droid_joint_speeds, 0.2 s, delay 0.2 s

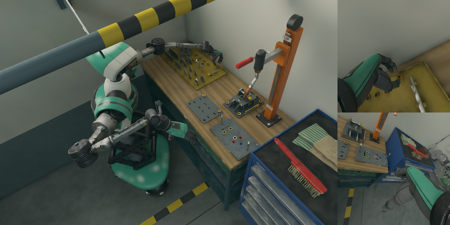R joints 53 113 -21 128 100 -64 30, 420 -355 278, 0 0 -100, 100 0 0, 96, tips 15 -12 123, 21 106 124, 4 106 125, -13 107 122, -28 104 102. L joints 90 50 -84 59 55 -61 57, 690 454 58, 0 0 -100, -78 -62 0, 29, tips 16 -25 124, 24 -69 125, 6 -69 125, -10 -40 66, -21 -39 60. Torso joints 192. Base. Camera 503 -985 1217, -12 64 -76, 99 1 -15

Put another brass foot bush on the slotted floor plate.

[0.01, 0.01, -0.01, 0.00, 0.00, 0.00, 0.00, 0.00, 0.000, 0.000, 0.000, 0.000, 0.000, 0.000, 0.000, 0.000, 0.000, 0.000, 0.000, 0.000, 0.000, 0.000, 0.000, -0.08, -0.04, 0.00, -0.06, -0.03, 0.08, 0.03, 0.69, 0.000, 0.000, 0.000, 0.000, 0.000, 0.000, 0.000, 0.000, 0.000, 0.000, 0.000, 0.000, 0.000, 0.000, 0.000, 0.000, 0.000, 0.000, 0.00]
